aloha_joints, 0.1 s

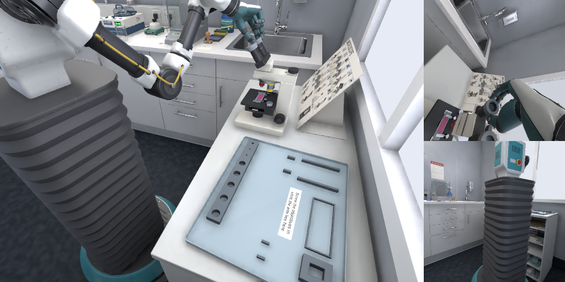R joints 34 8 103 -18 -87 -18, 561 -370 1148, 14 -54 -83, 99 1 16, 26, tips 14 27 124, 24 69 125, 6 67 124, -10 43 56, -22 42 51. Torso joints 448. Base. Camera -202 -742 1382, 60 47 -65, 59 -81 -3
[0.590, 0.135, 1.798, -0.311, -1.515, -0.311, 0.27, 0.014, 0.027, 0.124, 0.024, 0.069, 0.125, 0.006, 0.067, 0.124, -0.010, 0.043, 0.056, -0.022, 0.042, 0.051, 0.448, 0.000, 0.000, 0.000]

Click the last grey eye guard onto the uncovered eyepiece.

[0.590, 0.136, 1.797, -0.310, -1.514, -0.311, 0.12, 0.014, 0.036, 0.121, 0.023, 0.064, 0.124, 0.006, 0.063, 0.123, -0.010, 0.043, 0.056, -0.021, 0.042, 0.051, 0.448, 0.000, 0.000, 0.000]
